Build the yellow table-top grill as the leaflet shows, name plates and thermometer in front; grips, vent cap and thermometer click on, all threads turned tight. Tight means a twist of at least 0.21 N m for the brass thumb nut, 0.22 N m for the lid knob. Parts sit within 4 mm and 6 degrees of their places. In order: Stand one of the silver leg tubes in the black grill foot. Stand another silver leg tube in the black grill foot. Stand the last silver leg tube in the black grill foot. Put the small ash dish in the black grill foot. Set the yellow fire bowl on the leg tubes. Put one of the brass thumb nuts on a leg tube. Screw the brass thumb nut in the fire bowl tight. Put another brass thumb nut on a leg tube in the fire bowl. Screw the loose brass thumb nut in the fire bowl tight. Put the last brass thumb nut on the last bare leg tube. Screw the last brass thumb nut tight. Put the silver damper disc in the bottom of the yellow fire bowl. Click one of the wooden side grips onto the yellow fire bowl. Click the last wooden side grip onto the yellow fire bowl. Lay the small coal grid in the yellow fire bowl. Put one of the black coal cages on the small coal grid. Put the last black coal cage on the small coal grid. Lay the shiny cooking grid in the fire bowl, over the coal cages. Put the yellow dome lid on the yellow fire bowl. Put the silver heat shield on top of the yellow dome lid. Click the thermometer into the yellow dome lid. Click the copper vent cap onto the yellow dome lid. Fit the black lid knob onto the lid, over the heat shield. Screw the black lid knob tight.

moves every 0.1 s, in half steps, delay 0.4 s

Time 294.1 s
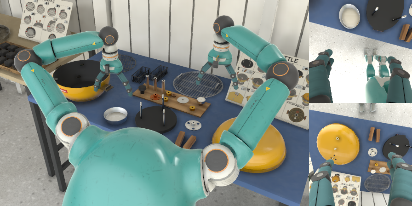C535 R560669531500600501406500534126t500425646i512574647m488574647e592625465 L455681539500600500594500467126t500575645i512426647m488426647e386637516

hold
R500492500 L500492500e499508507
R499476498e506500506 L499476498502500499500e502514517
R499458498502500499500e509498511 L499460498e504510520
R499450498e505488509 L500452500e510504522
R499450498e499480507 L500450500e512500521
R501460502e498480508 L500458500e511498517
R502476504e499484507 L501474502e509500513
R500498504498500501500e502500508 L501496502498500501500e511516512
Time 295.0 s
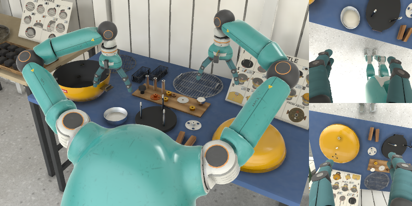C535 R560664531500600502406500534126t500425646i512574647m488574647e593624466 L455676538500600500594500467126t500575645i512426647m488426647e387639519

R501508502498500501500e502510508 L501506502e507520512
hold
hold
hold
R500498500
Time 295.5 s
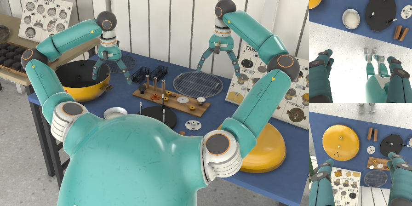C535 R560655531500600501406500534126t500425646i512574647m488574647e593620468 L455667539500600500594500467126t500575645i512426647m488426647e389639523

B501501500
B502504499
B502507498
B503510498
B505512497
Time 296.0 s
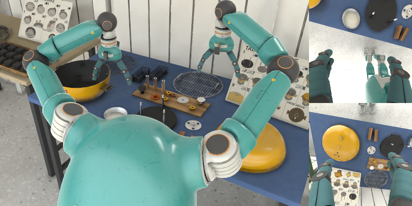C535 R560655531500600501406500534126t500425646i512574647m488574647e593621469 L455667539500600500594500467126t500575645i512426647m488426647e390641524

B506515497
B507517496
B508519495
B509522495
B510525495
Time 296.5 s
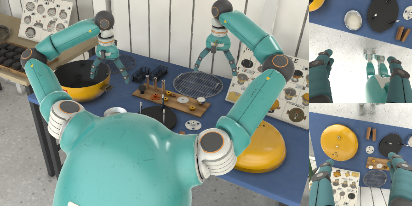C535 R557655534500600501406500535126t500425646i512574647m488574647e590621471 L453667542500600500594500466126t500575645i512426647m488426647e387641527

B511526494
B512528493
B512530493
B513532493
B513533492
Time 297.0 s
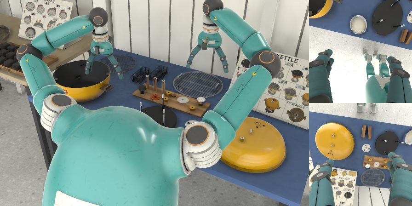C535 R549655541500600501407500536126t500425646i512574647m488574647e582621477 L445667551500600500593500464126t500575645i512426647m488426647e380641537

B514535491
B515536491
B515537492
B515538492
B516539491
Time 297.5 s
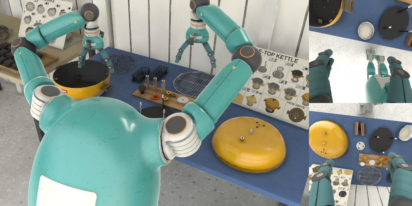C535 R539655552500600501408500539126t500425646i512574647m488574647e570621486 L435667565500600500592500461126t500575645i512426647m488426647e370641552

B516539491
B516539491
B516539491
B516539490
B516539491
